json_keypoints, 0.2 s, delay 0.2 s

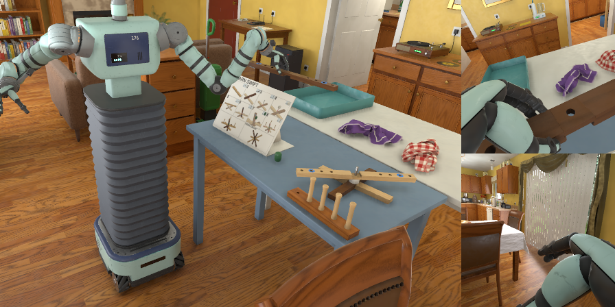R 272 -472 1112, 71 23 -66, 52 -81 28, 81, tips 13 -10 103, 18 89 104, 3 90 105. L 347 639 1152, 48 12 -87, 25 -97 0, 30, tips 12 -16 104, 21 -59 105, 5 -59 105. Base. Camera 1635 -518 1606, -73 50 -47, 54 84 5
{"right": {"points": [185.8, -499.6, 1191.0, 245.4, -431.4, 1097.6, 297.6, -512.6, 1125.8], "thumb": [12.6, -10.3, 103.3], "index": [17.8, 89.0, 104.3], "middle": [3.4, 89.6, 105.3]}, "left": {"points": [289.3, 624.2, 1255.8, 353.5, 614.8, 1151.8, 340.8, 663.0, 1151.6], "thumb": [12.4, -16.2, 104.4], "index": [20.5, -58.7, 105.4], "middle": [4.5, -58.6, 105.4]}, "base": [0.0, 0.0, 0.000]}

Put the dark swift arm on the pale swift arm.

{"right": {"points": [185.7, -500.1, 1190.7, 245.4, -431.8, 1097.4, 297.6, -513.1, 1125.6]}, "left": {"points": [288.9, 623.7, 1256.4, 351.5, 621.6, 1152.6, 342.6, 655.4, 1152.4], "thumb": [16.4, -49.1, 92.4], "index": [18.3, -42.7, 100.4], "middle": [4.8, -42.6, 99.3]}, "base": [127.2, -9.7, 0.037]}
